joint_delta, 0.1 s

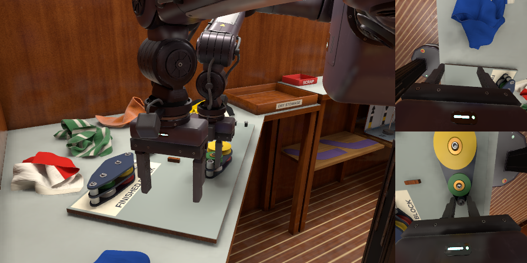R joints 97 -3 -114 92 -65 6 95, 388 73 59, 0 0 -100, -100 0 0, 27. L joints 123 76 -126 120 -82 4 42, 385 347 147, 0 0 -100, 100 1 0, 79. Torso joints 730. Base. Camera 223 736 416, 27 -89 -37, -96 -29 0

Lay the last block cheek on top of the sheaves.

R522513521513481519499540 B500500500
